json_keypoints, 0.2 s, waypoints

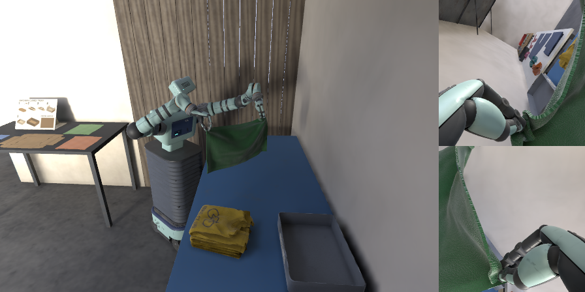R 610 -197 391, 44 -10 -89, 82 45 36, 0, tips 11 30 105, 18 41 105, 4 44 106. L 701 143 391, 43 -10 -90, -63 67 -38, 0, tips 11 -35 104, 17 -34 103, 3 -43 107. Base. Camera 1492 -1007 848, -64 64 -42, 72 70 -2
{"right": {"points": [556.8, -184.9, 497.5, 601.7, -201.4, 387.0, 618.1, -192.3, 394.1], "thumb": [10.9, 29.9, 104.7], "index": [18.4, 40.5, 105.0], "middle": [4.1, 44.1, 106.1]}, "left": {"points": [649.4, 155.1, 498.4, 694.6, 149.3, 386.9, 707.2, 135.8, 394.5], "thumb": [11.4, -34.5, 103.8], "index": [17.2, -34.4, 102.6], "middle": [3.1, -43.4, 106.5]}, "base": [0.0, 0.0, 0.000]}

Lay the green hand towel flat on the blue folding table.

{"right": {"points": [554.1, -107.1, 474.5, 602.5, -129.8, 366.6, 619.3, -122.5, 374.5], "thumb": [18.1, 67.5, 82.8], "index": [13.5, 15.8, 89.3], "middle": [4.2, 29.6, 97.3]}, "left": {"points": [696.7, 225.5, 475.7, 744.7, 211.4, 366.1, 757.9, 199.5, 375.3], "thumb": [18.0, -68.5, 82.8], "index": [14.6, -16.1, 89.8], "middle": [4.6, -28.1, 97.6]}}
